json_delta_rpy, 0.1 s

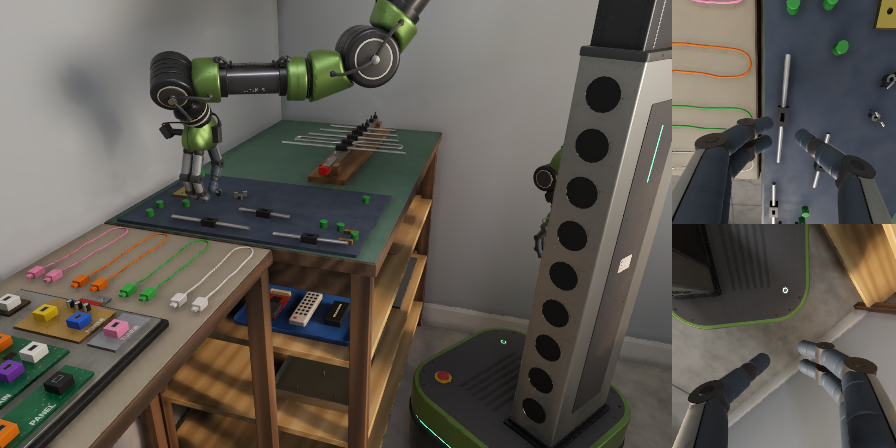R 103 -220 555, 12 0 -99, 99 0 12, 30, tips 0 -24 146, 12 23 147, -12 23 147. L 349 688 887, 1 1 -100, 57 -82 -1, 24, tips 0 21 146, 12 -20 147, -12 -20 147. Base. Camera -582 1041 1260, 73 -53 -42, -59 -81 0

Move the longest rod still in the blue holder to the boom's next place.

{"left": {"position": {"x": 0.2, "y": 0.5, "z": -5.9}, "rotation": {"roll": -0.2, "pitch": 0.1, "yaw": 0.0}}}
